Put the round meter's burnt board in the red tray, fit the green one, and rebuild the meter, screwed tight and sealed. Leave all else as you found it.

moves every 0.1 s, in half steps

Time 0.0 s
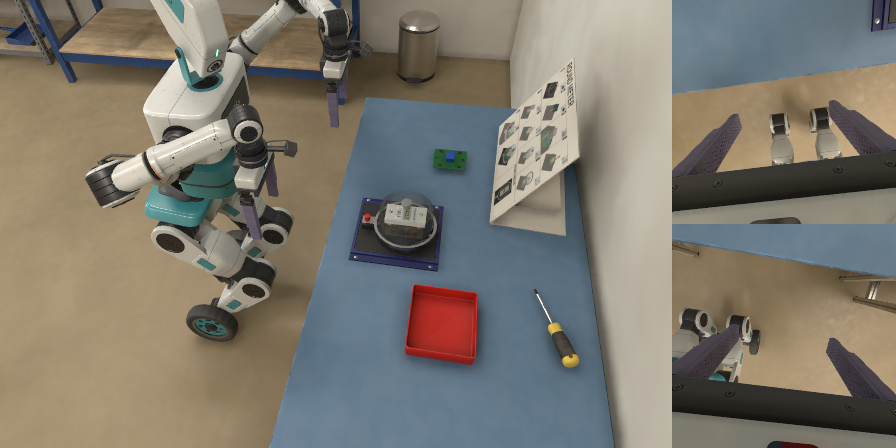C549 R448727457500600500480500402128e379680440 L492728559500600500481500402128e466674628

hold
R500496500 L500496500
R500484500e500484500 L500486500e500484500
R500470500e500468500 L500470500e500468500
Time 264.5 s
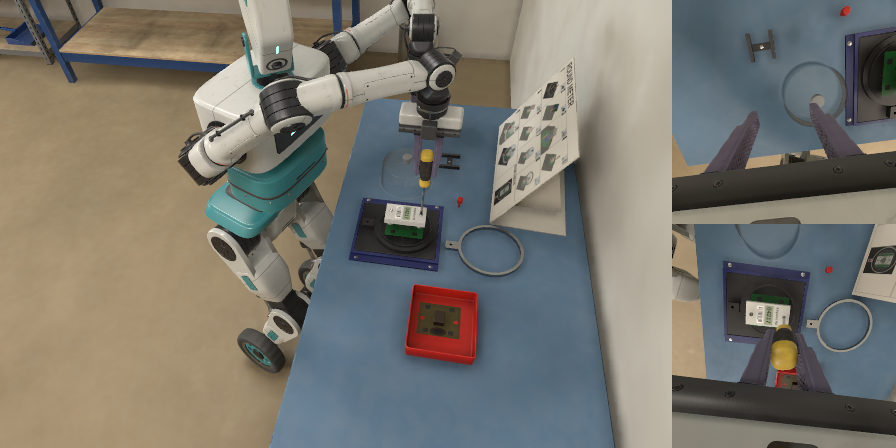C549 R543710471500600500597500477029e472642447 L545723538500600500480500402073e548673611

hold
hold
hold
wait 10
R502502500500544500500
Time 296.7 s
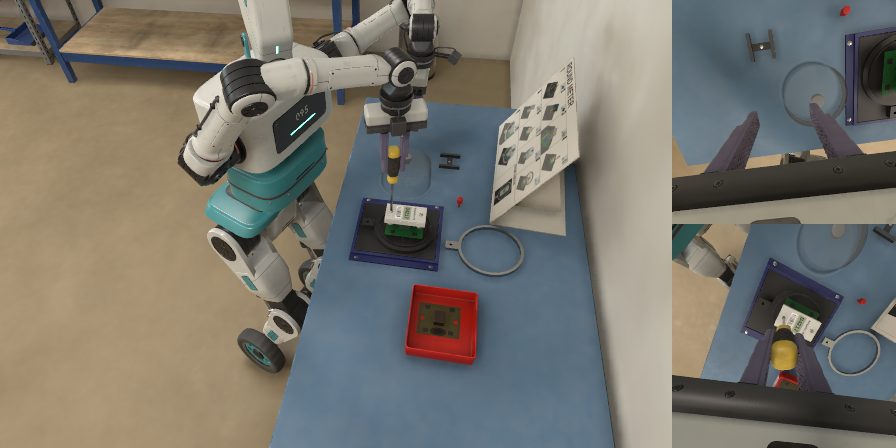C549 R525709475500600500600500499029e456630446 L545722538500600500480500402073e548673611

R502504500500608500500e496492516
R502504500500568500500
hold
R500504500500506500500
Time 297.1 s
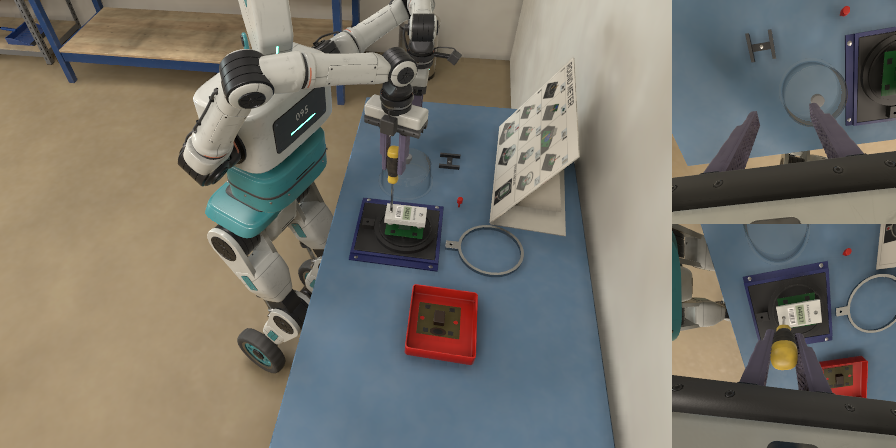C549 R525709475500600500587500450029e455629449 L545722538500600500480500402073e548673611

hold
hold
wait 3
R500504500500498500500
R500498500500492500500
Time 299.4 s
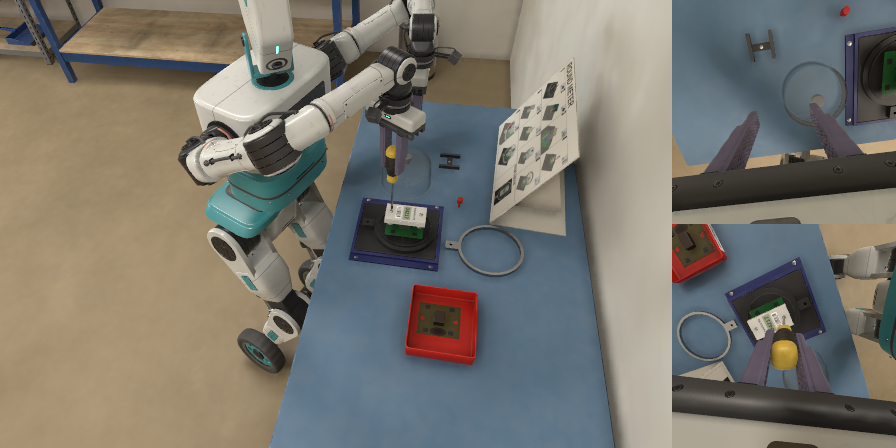C549 R524708474500600500421500561029e466651427 L545722538500600500480500402073e548673611

R502500500500388500500
R502500500500388500500
R502500500500388500500
R502500500498388500500e514520498
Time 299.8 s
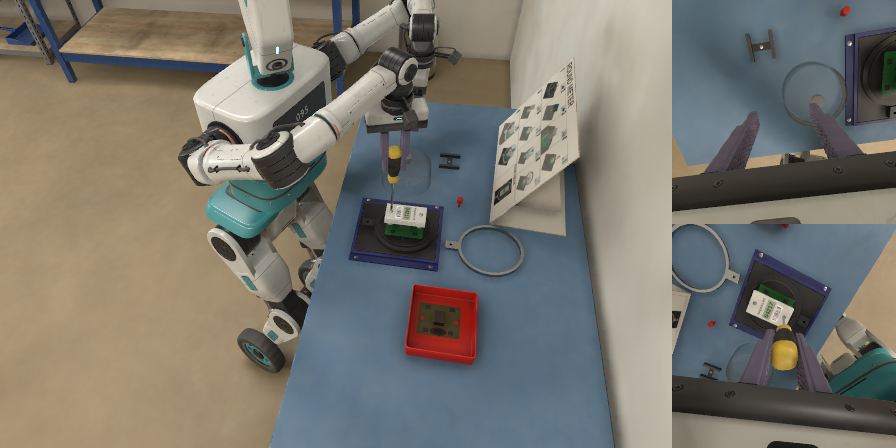C549 R525708474500600501402500480029e469657425 L545722538500600500480500402073e548673611

R502500502498388500500
R502500502500386500500e504502502
R500502502500394500500
R500506500500436500500
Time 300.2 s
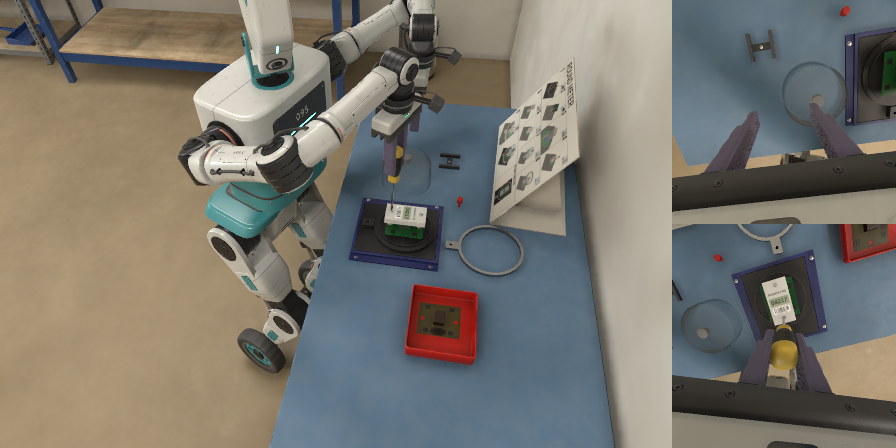C549 R525708474500600500450500414029e471659425 L545722538500600500480500402073e548673611

R500512500498486500500
R500510500498546500500e492488500
R498506500500592500500e486478502
R498506498500610500500
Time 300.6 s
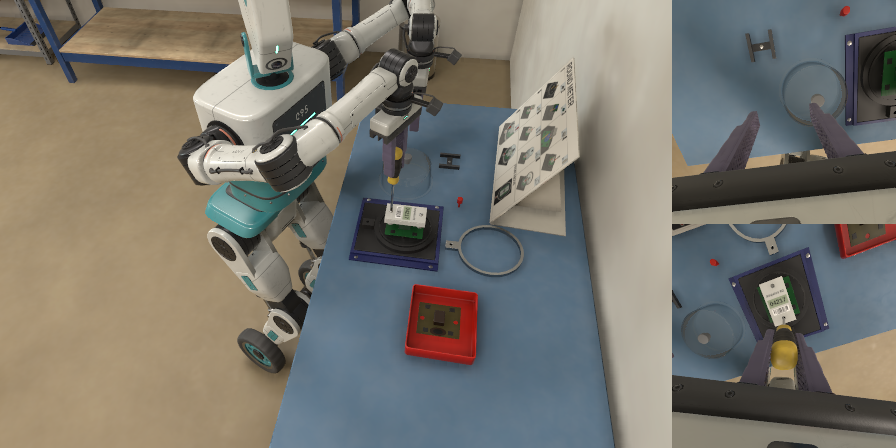C549 R525709474500600500429500430029e470657425 L545722538500600500480500402073e548673611

R498506498500614500500
R498506500500616500500e484474504
R498506500500618500500
R498506500500616500500
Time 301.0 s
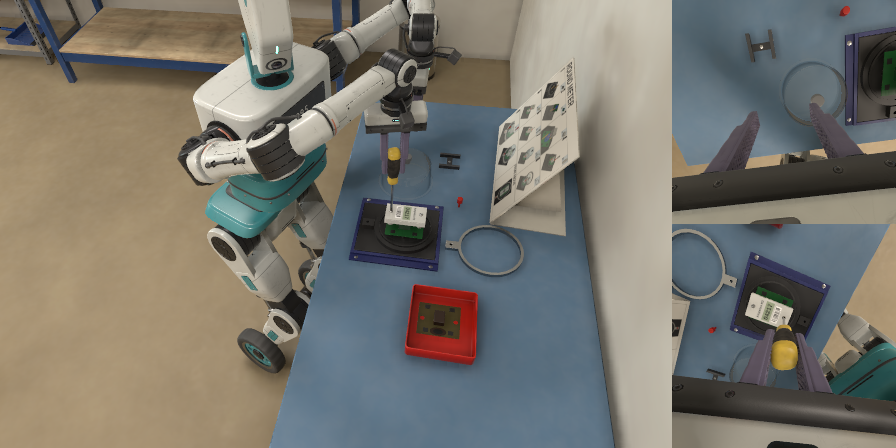C549 R525709474500600500400500509029e467652427 L545722538500600500480500402073e548673611

R498506500502616500500e484472510
R498506502500616500500
R500506502500616500500
R500506502500616500500
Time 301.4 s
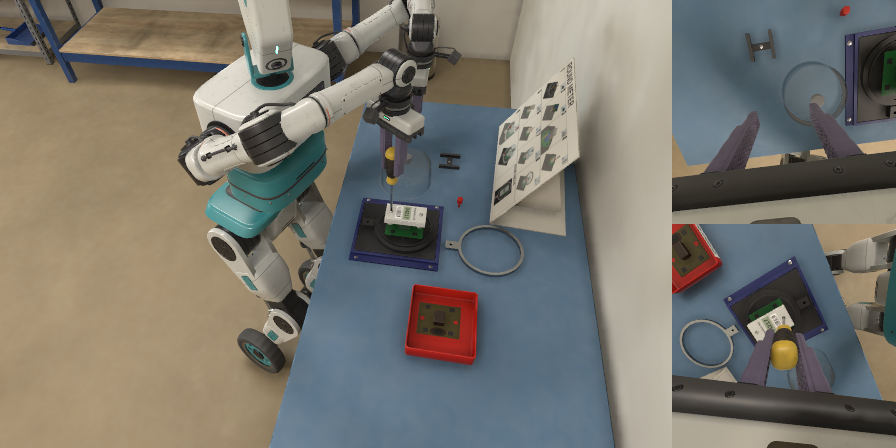C549 R524709474500600500443500582029e464646430 L545722538500600500480500402073e548673611

R500506502500616500500
R500506502500616498500
R500506502500618498500
R502506502500618500500
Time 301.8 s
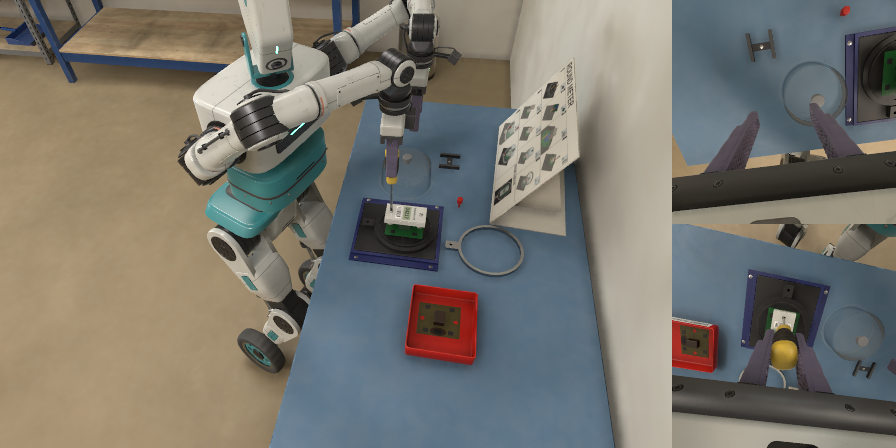C549 R524709474500600500527500596029e461640434 L545722538500600500480500402073e548673611

R502506502500616500500
R502506502500616500500e484470534
R502506502500616500500
R502506502500616500500
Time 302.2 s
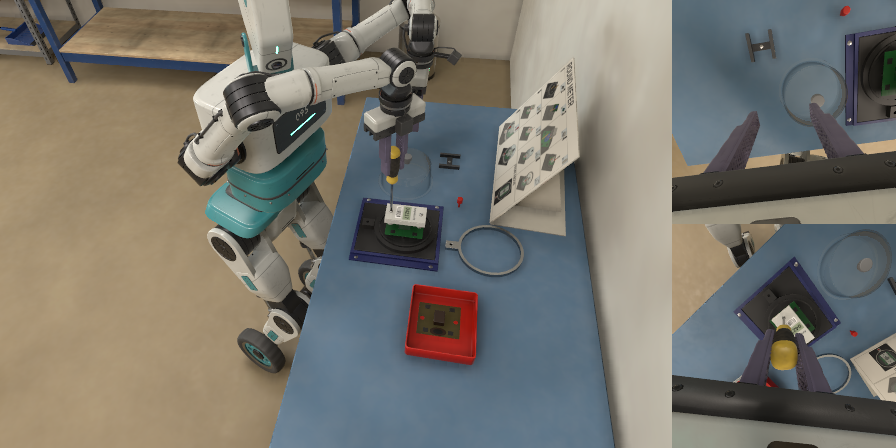C549 R524709475500600500591500541029e458634441 L545722538500600500480500402073e548673611

R502506500500616500500
R502504500500616500500
R502504500500608500500
R502504500500568500500
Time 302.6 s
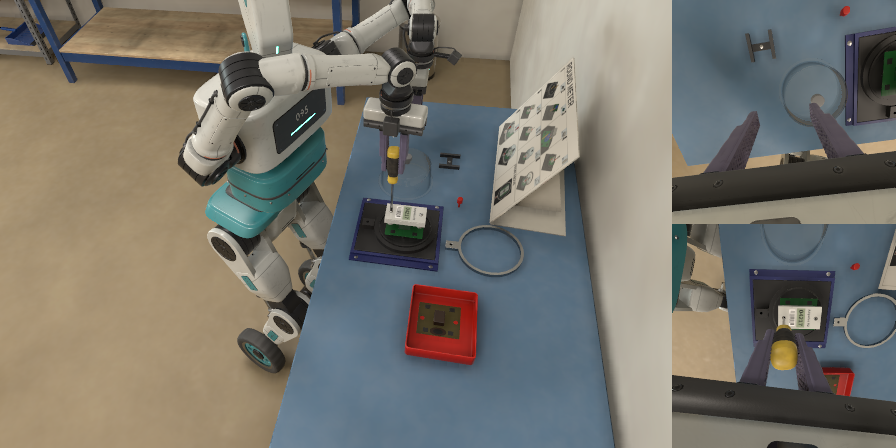C549 R525709475500600500591500459029e455629449 L545722538500600500480500402073e548673611

hold
R500504500500506500500
hold
hold
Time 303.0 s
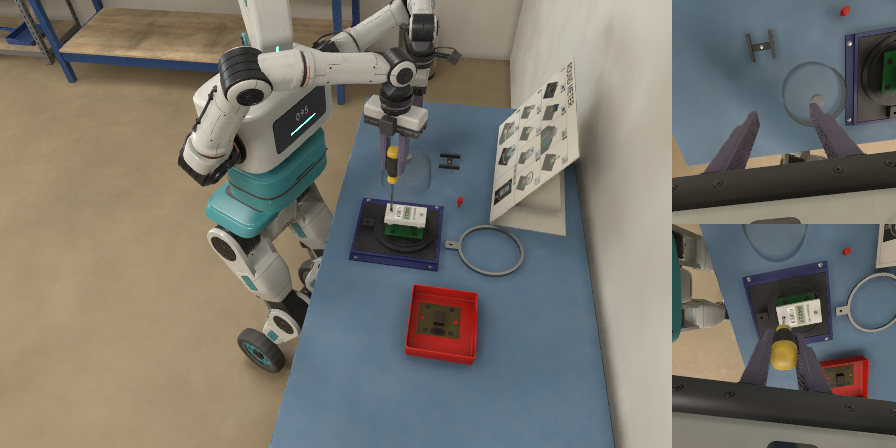C549 R525709475500600500586500449029e455628450 L545722538500600500480500402073e548673611

hold
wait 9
R500502500500488500500
R500500500500478500500
R500494500500484500500
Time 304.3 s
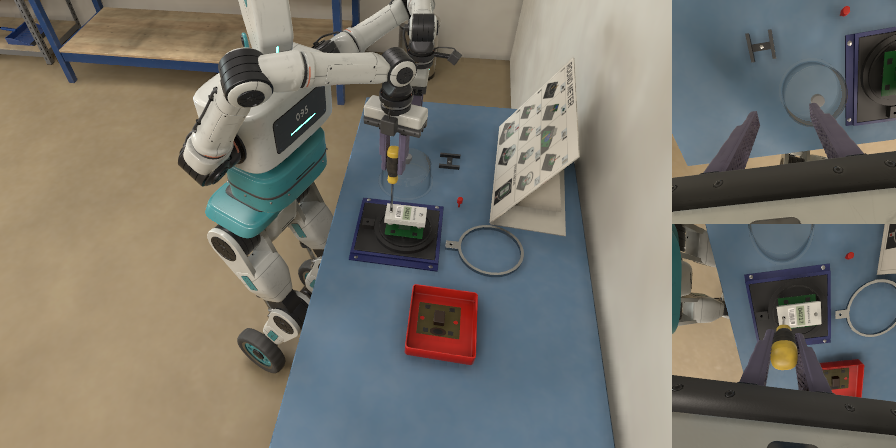C549 R525709475500600500590500457029e455629449 L545722538500600500480500402073e548673611

R500490500
R500492500
R500496500500492500500
R500500500500452500500
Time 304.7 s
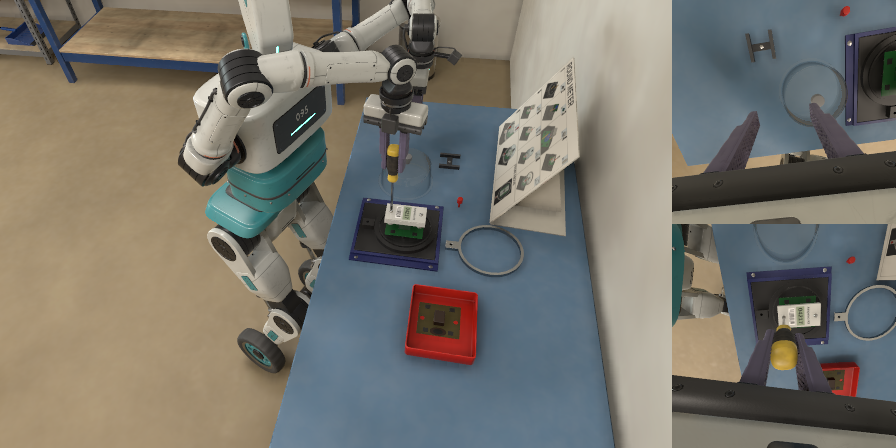C549 R525708475500600500592500461029e455629449 L545722538500600500480500402073e548673611

R500500500500410500500
R498500500500392500500
R498500500500390500500
R498500498500390500500
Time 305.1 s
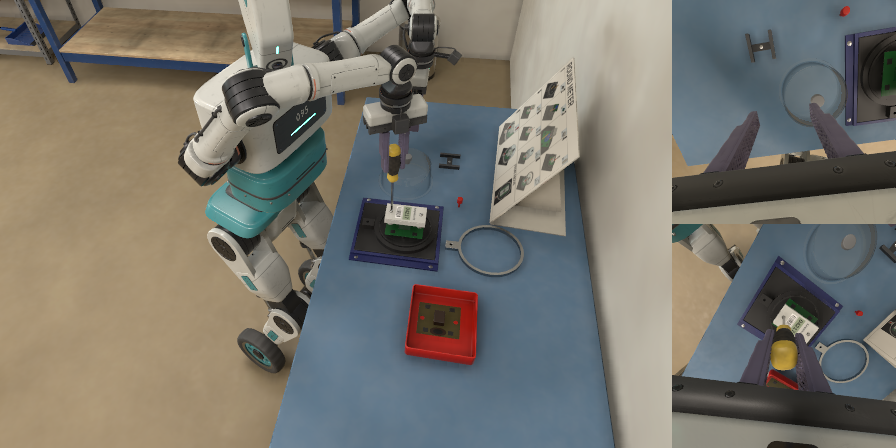C549 R525708475500600500593500536029e458634440 L545722538500600500480500402073e548673611

R498500498500390500500
R498500498500390500500e512524474
R498500498500388500500
R500500500500388500500
